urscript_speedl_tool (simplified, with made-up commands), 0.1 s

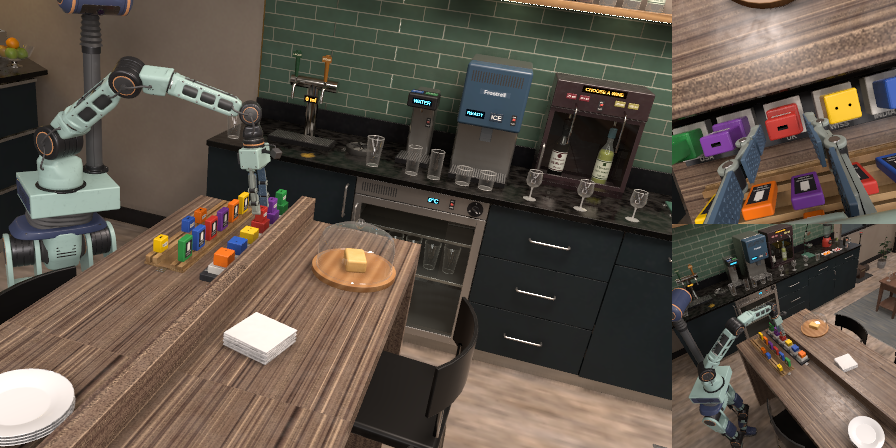R -147 714 1793, 18 98 -5, -28 0 -96, 53. Base. Camera 842, 5 39 92, 99 -12 0

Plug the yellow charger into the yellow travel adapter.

speedl(in_tool([0.014, 0.004, -0.107, 0.00, 0.00, 0.00]), a=5)
rq_move(157)
set_base([0.000, 0.000, 0.00])
